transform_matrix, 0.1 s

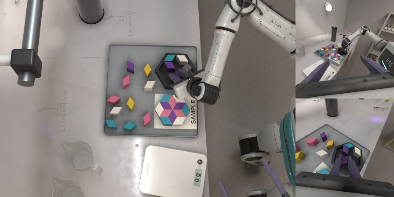R 480 -316 955, 26 -58 -77, -91 -41 0, 25. L 345 96 1184, 23 -90 -36, -88 -35 33, 128. Camera 635 259 2414, -3 -32 -95, -100 8 0
right matrix: 0.315 -0.912 0.263 0.480 -0.703 -0.410 -0.582 -0.316 0.638 -0.002 -0.770 0.955; gripper: 0.025
left matrix: 0.424 -0.876 0.231 0.345 -0.237 -0.354 -0.905 0.096 0.874 0.329 -0.357 1.184; gripper: 0.128

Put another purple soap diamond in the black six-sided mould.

right matrix: 0.314 -0.912 0.263 0.480 -0.704 -0.410 -0.580 -0.316 0.637 -0.003 -0.771 0.955; gripper: 0.040
left matrix: 0.424 -0.876 0.231 0.345 -0.236 -0.353 -0.905 0.096 0.874 0.329 -0.357 1.185
